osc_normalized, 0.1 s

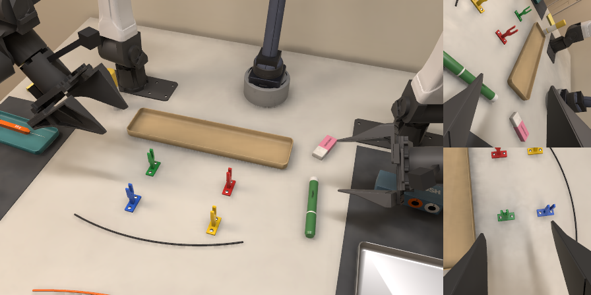R 299 -200 135, 9 63 -77, 99 3 15, 75. L 268 187 108, -4 -93 -37, -72 -23 66, 75. Camera 742 140 604, -66 -22 -72, -31 95 -1

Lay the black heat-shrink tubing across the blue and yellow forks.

[0.057, 0.040, -0.018, -0.061, -0.138, 0.261, -1.00, 0.000, 0.000, 0.000, 0.000, 0.000, 0.000, -1.00]
